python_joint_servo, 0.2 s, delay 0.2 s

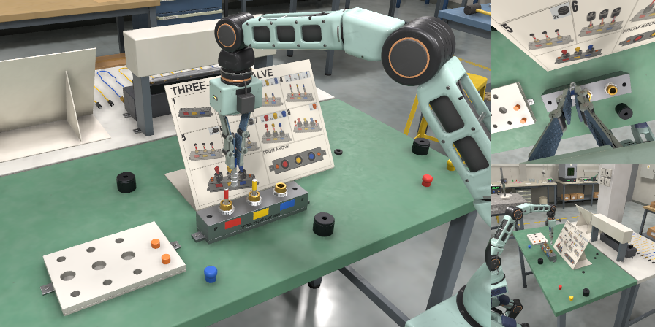R joints -25 34 -2 67 1 79 23, 564 233 150, 1 1 -100, -1 -100 -1, 9. Torso joints 259. Base. Camera -268 723 695, 73 -46 -50, -52 -85 2
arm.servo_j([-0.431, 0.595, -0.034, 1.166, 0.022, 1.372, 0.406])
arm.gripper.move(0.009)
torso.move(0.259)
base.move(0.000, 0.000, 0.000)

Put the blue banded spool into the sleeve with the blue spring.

arm.servo_j([-0.432, 0.596, -0.034, 1.165, 0.021, 1.373, 0.407])
arm.gripper.move(0.000)
base.move(0.000, -0.025, 0.000)
